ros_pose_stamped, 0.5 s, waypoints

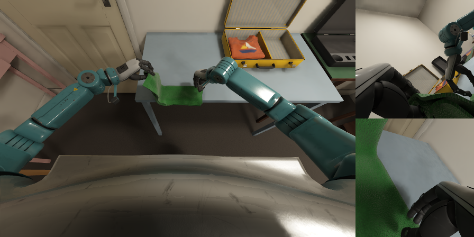R 536 -105 46, -2 -1 -100, 93 38 -3, 19, tips 15 30 124, 21 64 125, 4 63 125. L 518 121 159, 40 -61 -68, -34 59 -73, 2, tips 15 -35 125, 21 -52 126, 3 -52 126. Base. Head 1 66. Camera 130 1 554, 41 0 -91, 1 -100 0
right_pose: {position: {x: 0.5360, y: -0.1054, z: 0.0457}, orientation: {x: -0.557, y: -0.830, z: 0.010, w: 0.008}}
right_gripper: {position: 0.0185}
right_thumb: {thumb_x: 0.0154, thumb_y: 0.0300, thumb_z: 0.1240}
right_index: {index_x: 0.0213, index_y: 0.0636, index_z: 0.1252}
right_middle: {middle_x: 0.0042, middle_y: 0.0634, middle_z: 0.1249}
left_pose: {position: {x: 0.5177, y: 0.1214, z: 0.1588}, orientation: {x: -0.246, y: 0.884, z: -0.380, w: 0.120}}
left_gripper: {position: 0.0019}
left_thumb: {thumb_x: 0.0148, thumb_y: -0.0353, thumb_z: 0.1245}
left_index: {index_x: 0.0213, index_y: -0.0522, index_z: 0.1261}
left_middle: {middle_x: 0.0034, middle_y: -0.0523, middle_z: 0.1262}
base: {forward: 0.0000, left: 0.0000, turn_left: 0.000}
head: {pan: 0.009, tilt: 1.153}

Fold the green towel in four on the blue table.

right_pose: {position: {x: 0.5217, y: -0.1408, z: 0.0743}, orientation: {x: -0.582, y: -0.813, z: -0.026, w: -0.021}}
right_gripper: {position: 0.0240}
right_thumb: {thumb_x: 0.0154, thumb_y: 0.0277, thumb_z: 0.1240}
right_index: {index_x: 0.0212, index_y: 0.0658, index_z: 0.1252}
right_middle: {middle_x: 0.0042, middle_y: 0.0667, middle_z: 0.1249}
left_pose: {position: {x: 0.5186, y: 0.0664, z: 0.1676}, orientation: {x: -0.239, y: 0.904, z: -0.327, w: 0.134}}
left_gripper: {position: 0.0000}
left_thumb: {thumb_x: 0.0161, thumb_y: -0.0509, thumb_z: 0.1193}
left_index: {index_x: 0.0200, index_y: -0.0400, index_z: 0.1213}
left_middle: {middle_x: 0.0041, middle_y: -0.0461, middle_z: 0.1230}
